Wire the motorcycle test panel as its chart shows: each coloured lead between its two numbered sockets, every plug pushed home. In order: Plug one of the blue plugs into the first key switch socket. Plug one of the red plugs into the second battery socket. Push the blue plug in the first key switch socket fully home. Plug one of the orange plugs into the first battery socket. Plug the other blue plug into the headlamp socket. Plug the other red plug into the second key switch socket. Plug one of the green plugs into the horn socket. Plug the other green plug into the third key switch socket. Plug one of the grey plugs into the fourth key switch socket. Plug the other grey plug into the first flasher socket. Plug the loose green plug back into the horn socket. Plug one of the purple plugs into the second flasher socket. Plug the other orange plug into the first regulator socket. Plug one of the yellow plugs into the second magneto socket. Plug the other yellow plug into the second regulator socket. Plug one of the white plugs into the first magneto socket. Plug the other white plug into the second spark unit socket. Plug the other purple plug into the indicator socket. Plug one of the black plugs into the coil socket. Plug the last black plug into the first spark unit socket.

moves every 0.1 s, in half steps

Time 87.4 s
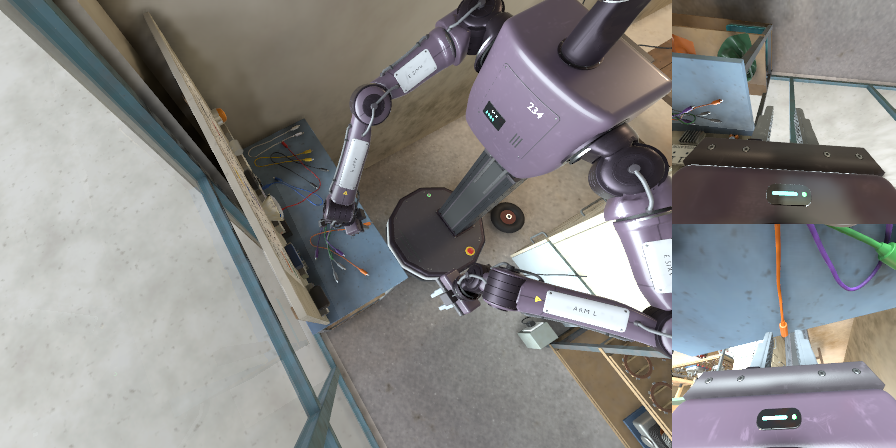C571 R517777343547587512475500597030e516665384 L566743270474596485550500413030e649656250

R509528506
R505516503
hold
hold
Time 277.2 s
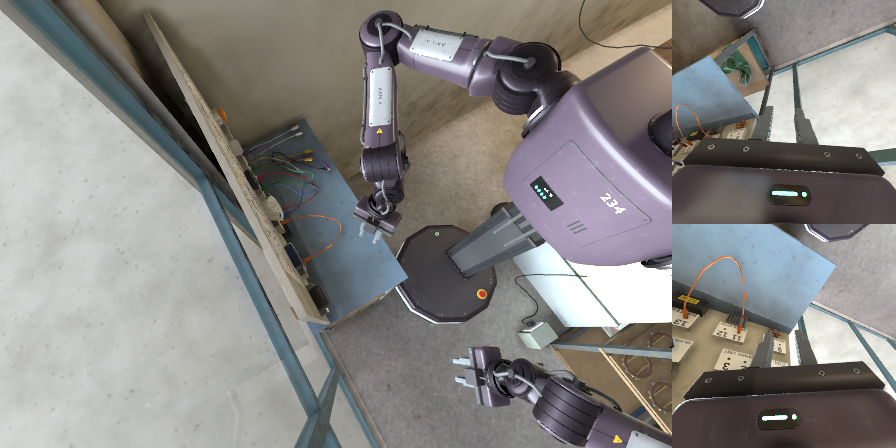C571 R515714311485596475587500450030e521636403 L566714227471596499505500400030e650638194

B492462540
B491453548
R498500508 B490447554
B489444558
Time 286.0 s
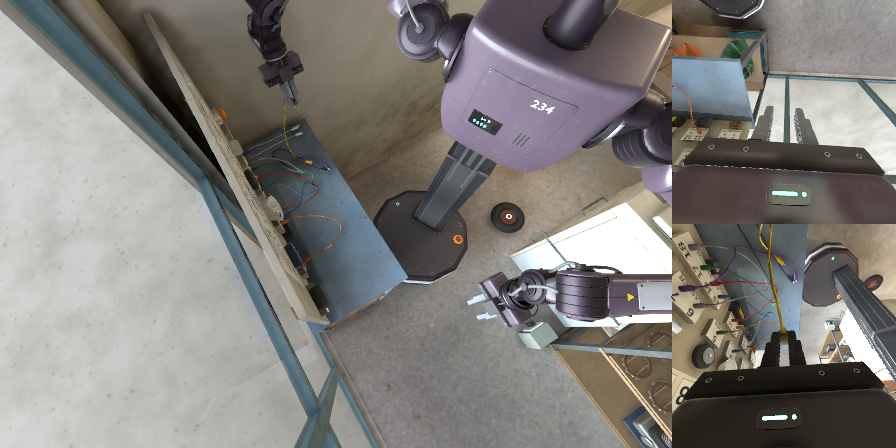C571 R461698412521591464585501552011e511590452 L581714263474596487546500411030e672639266

R506402466474514485500
R505404464471512485500
R506404462469510484500
R506404462468510486500
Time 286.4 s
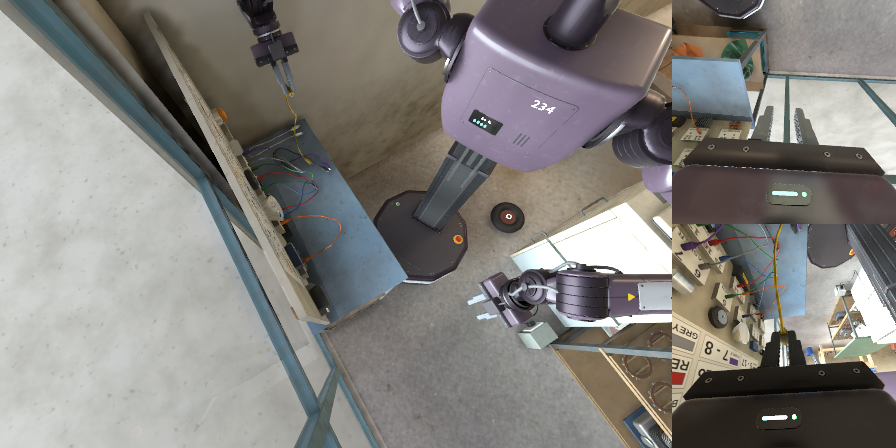C571 R462674403526577442591500542011e518588454 L581714263474596487546500411030e672639266

R506404462468508486500
R508404463468508486500
R508406463469510488500
R507408465470510490500
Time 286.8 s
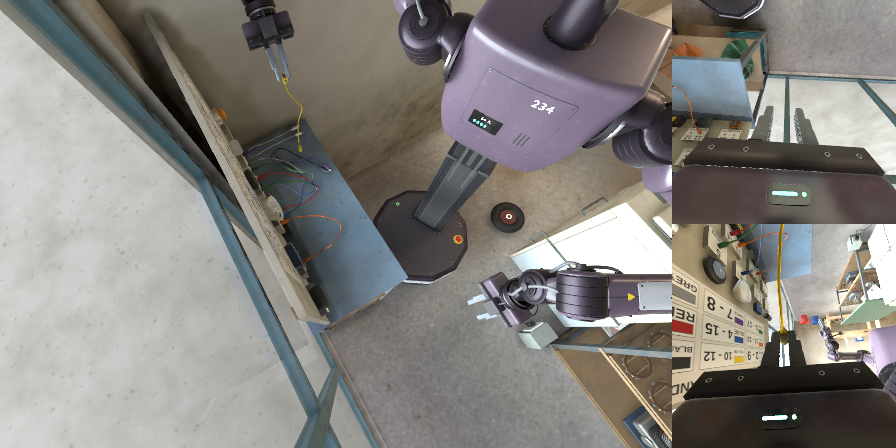C571 R463656396528562426593500536011e524593459 L581714263474596487546500411030e672639266

R508410466470508490500
R508420470472506491500
R507432475476506492500
R504442478482506494500
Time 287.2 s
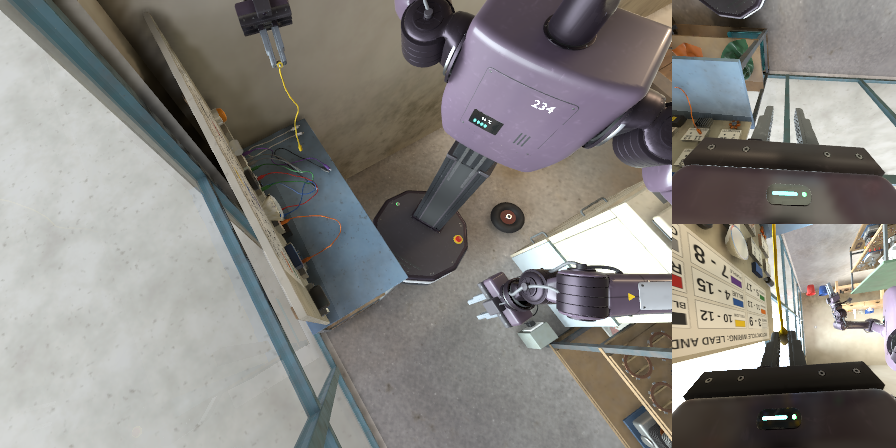C571 R464636388527541413596500529011e528605464 L581714263474596487546500411030e672639266

R505450481484504495500
R505454484485504496500
R507458485485504496500
R506468489488504499500
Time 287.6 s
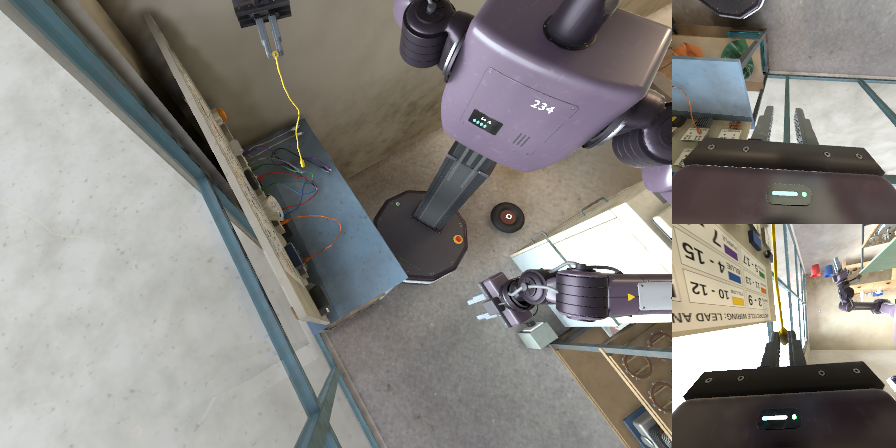C571 R464627384525531408596500526011e528617466 L581714263474596487546500411030e672639266

R505478494493502500500
hold
R503496500498500499500
hold
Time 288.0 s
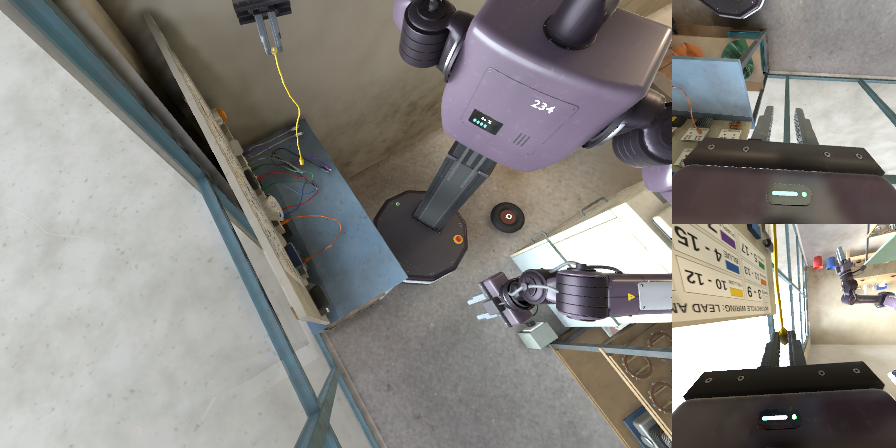C571 R465623383524527407597500525011e527621466 L581714263474596487546500411030e672639266

R504498501
hold
hold
hold
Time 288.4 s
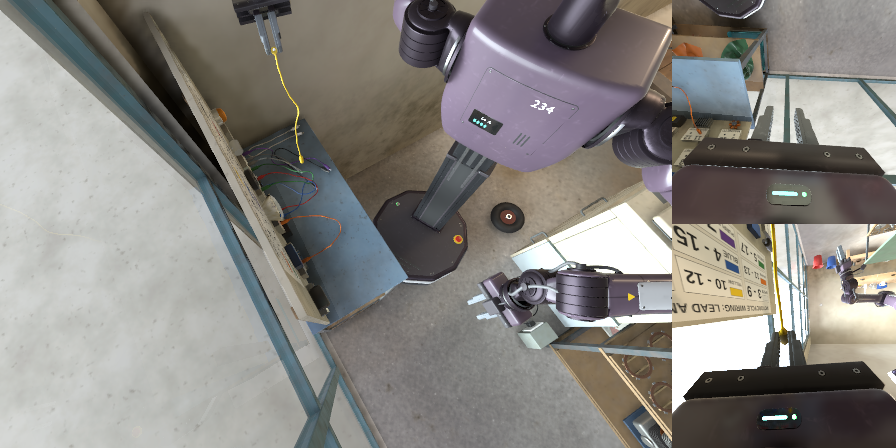C571 R465623383524526407597500525011e527621466 L581714263474596487546500411030e672639266

hold
hold
hold
hold
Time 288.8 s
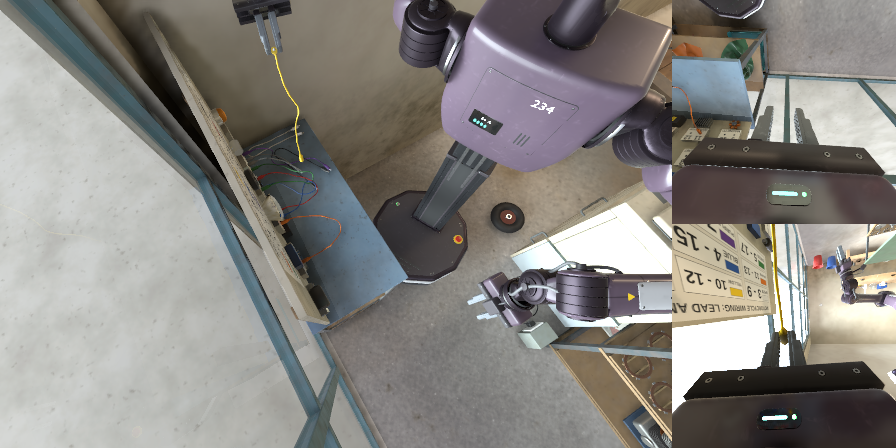C571 R465623383524526407597500525011e527621466 L581714263474596487546500411030e672639266

hold
hold
hold
hold
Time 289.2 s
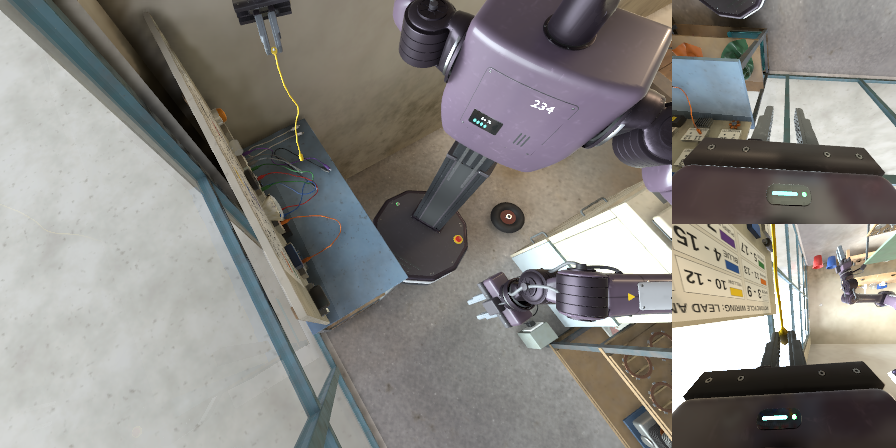C571 R465623383524526407597500525011e527621466 L581714263474596487546500411030e672639266

hold
hold
hold
hold
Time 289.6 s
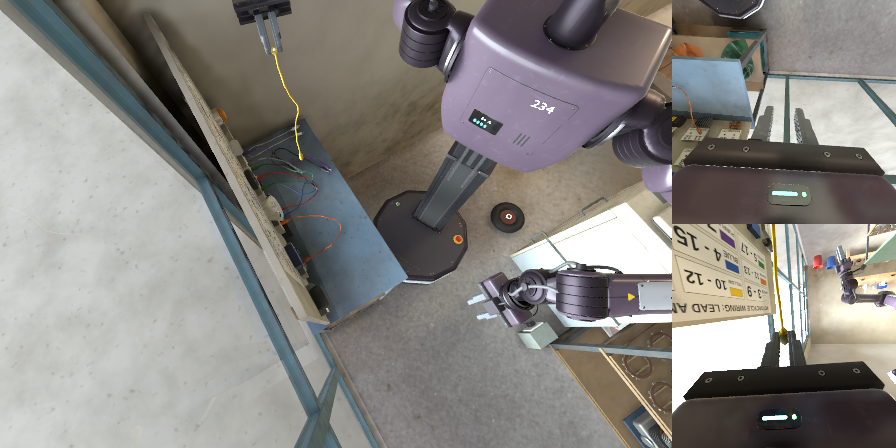C571 R465623383524526407597500525011e527621466 L581714263474596487546500411030e672639266

hold
hold
hold
hold
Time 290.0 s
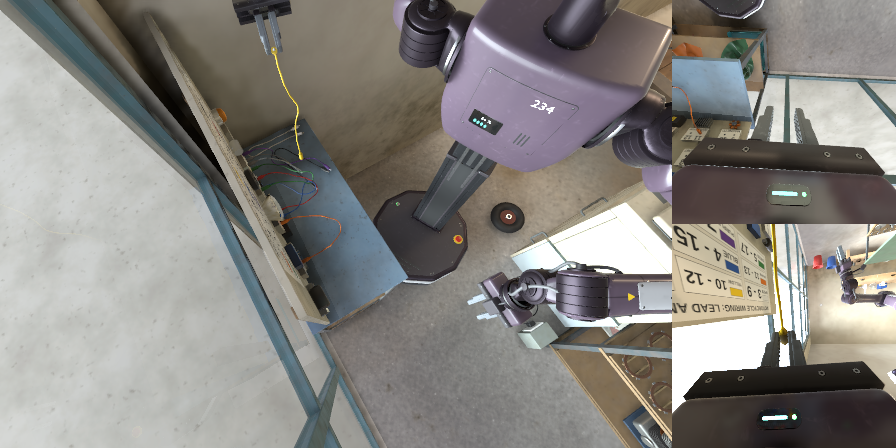C571 R465623383524526407597500525011e527621466 L581714263474596487546500411030e672639266

hold
hold
hold
hold
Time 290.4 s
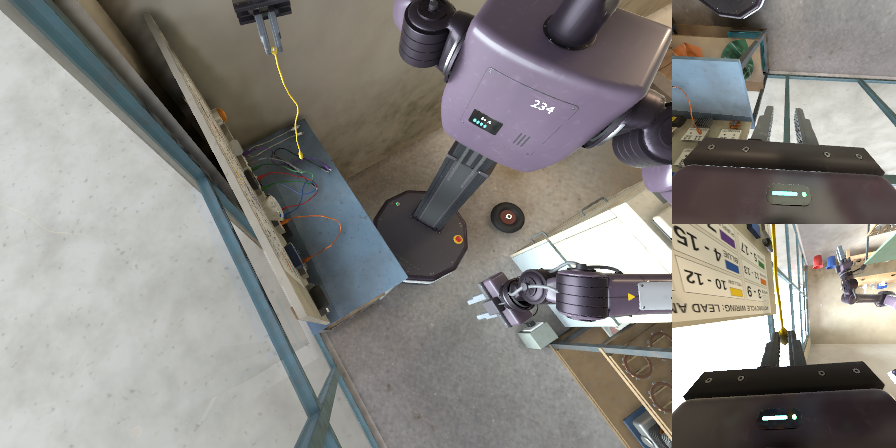C571 R465623383524526407597500525011e527621466 L581714263474596487546500411030e672639266

hold
hold
hold
hold
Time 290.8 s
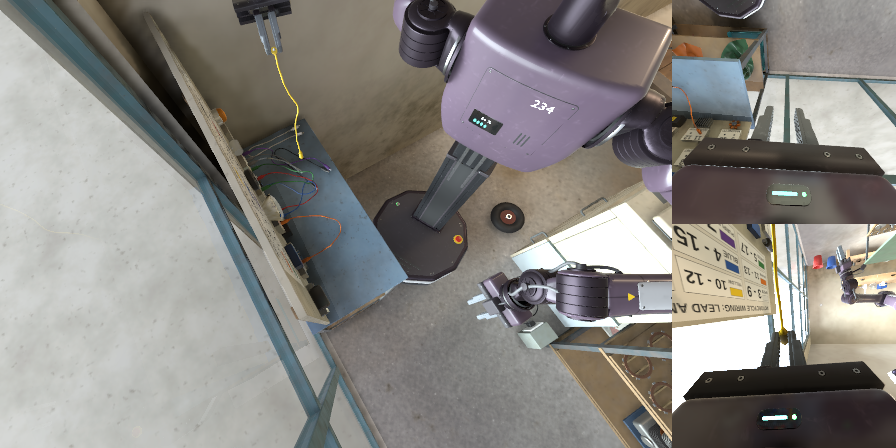C571 R465623383524526407597500525011e527621466 L581714263474596487546500411030e672639266

hold
hold
R506510492502498501500
R511522483
R517534475503496502500
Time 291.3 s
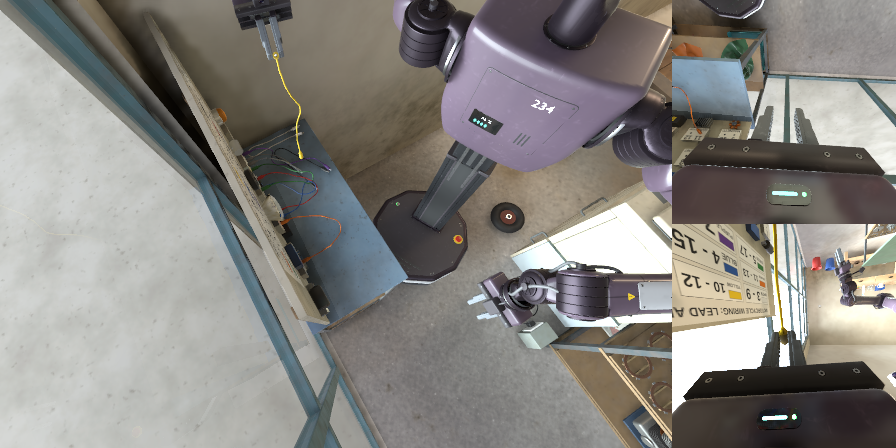C571 R465626381525527407597500526011e527622466 L581714263474596487546500411030e672639266

R520542470506494502500
R520548470507494500500
R524552473508496499500
R529564469510496500500
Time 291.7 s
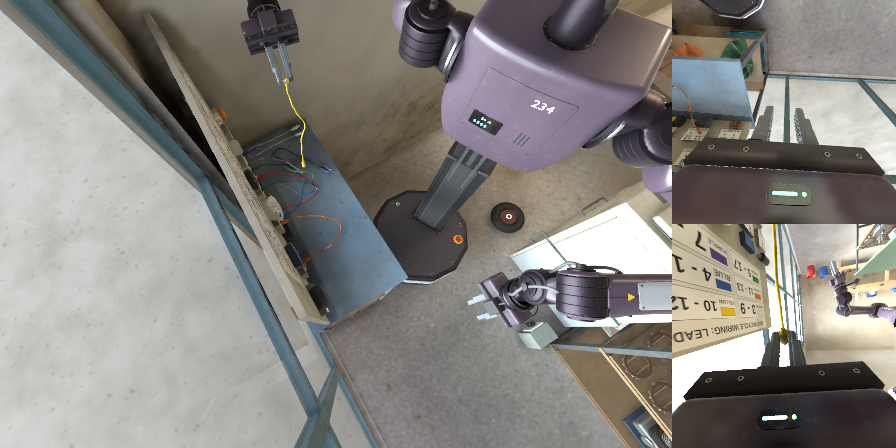C571 R469636374529532410595499530011e526624465 L581714263474596487546500411030e672639266

R532576464513496500500
R537590458514498498500e491516498
R538600454518500499500e486516499
R536604447521504499500
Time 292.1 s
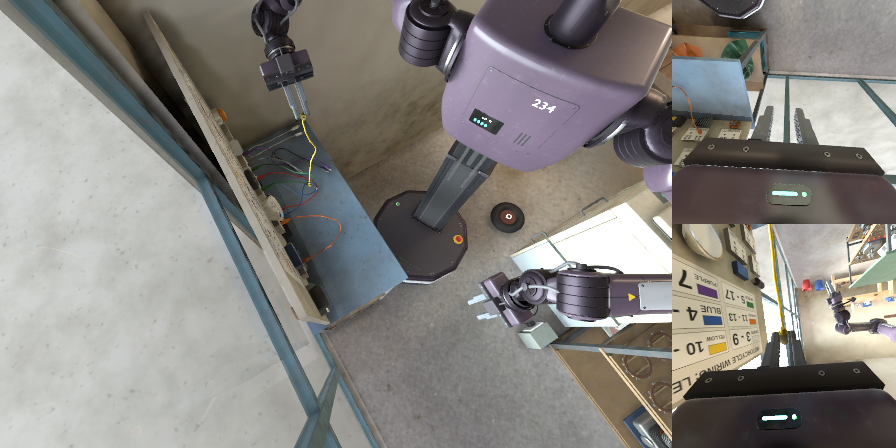C571 R476653366531539413595495532011e524626465 L581713263474596487546500411030e672638266

R531606443524510498500
R527606442526516500500
R524606446530520498500
R523606447531524496500e449510481
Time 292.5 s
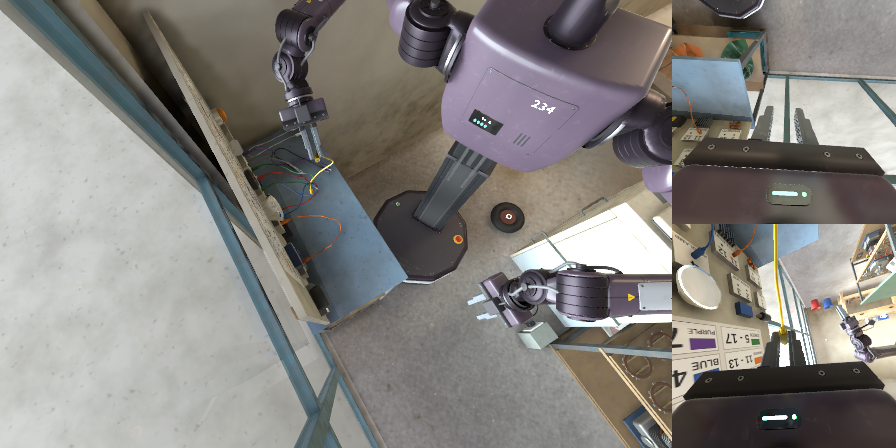C571 R482677353525554420597488522011e517627463 L581714263474596487546500411030e672638266

R521608446529526495500e434514472
R515604438527532491500
R510602432529538489500
R506600426526540490500
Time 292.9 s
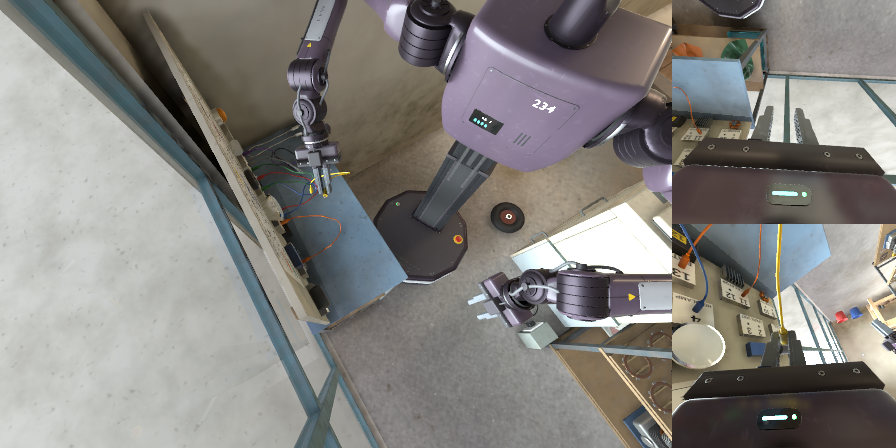C571 R486704338512571431597478494011e499629454 L581714263474596486546500411030e672638266

R506596424521542489500
R504594422517544488500
R508592420514546485500e402504342 Le498498499
R512590416508546486500e432536342
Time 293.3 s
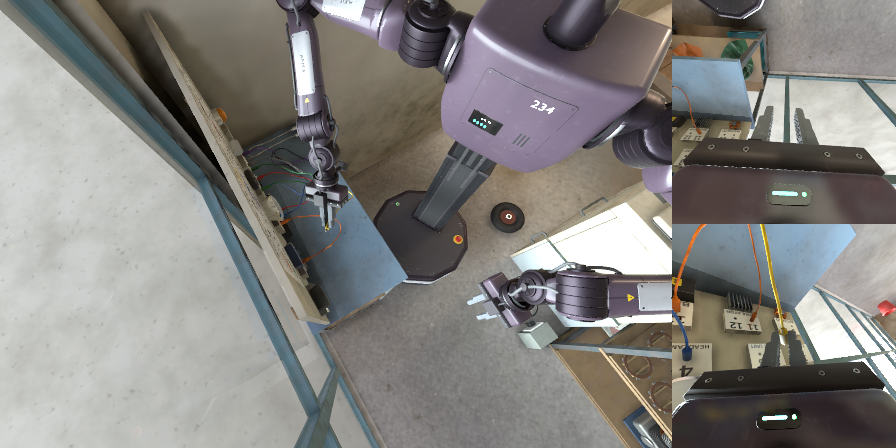C571 R486724321499580440588473462011e475626426 L581714262474596487546500411030e672638266

R522596406503550482500e452560337
R517582409501544486500
R503566421499540492500
R498554430498534493500
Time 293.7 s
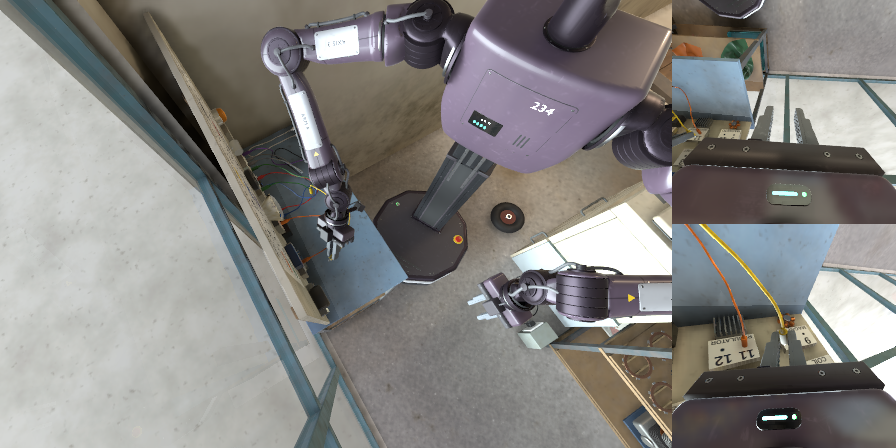C571 R488743302487582444567466434011e468639396 L581714262474596487546500411030e672638266

R497544442496528495500
R501540450495526496500
R505538454497524498500
R501530460497520498500e520532447
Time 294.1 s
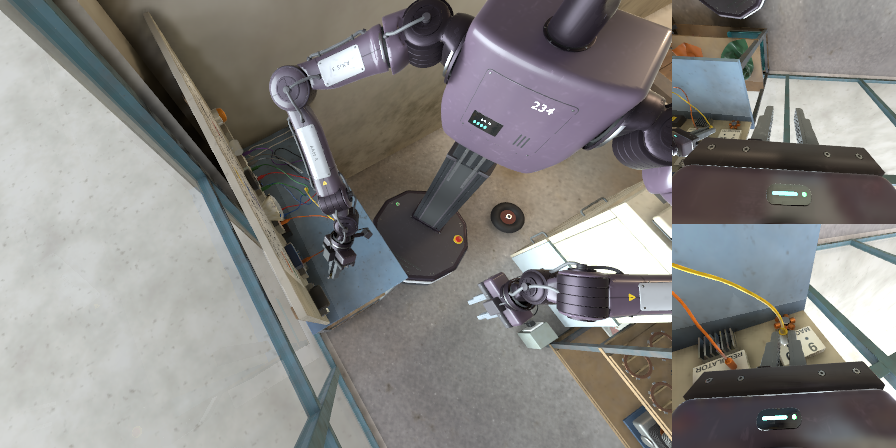C571 R488752291480581445553462424011e472649382 L581714263474596487546500411030e672638266

R494522468498514499500e517522458
R490512480498508499500e511512476
R489504489
R492498497
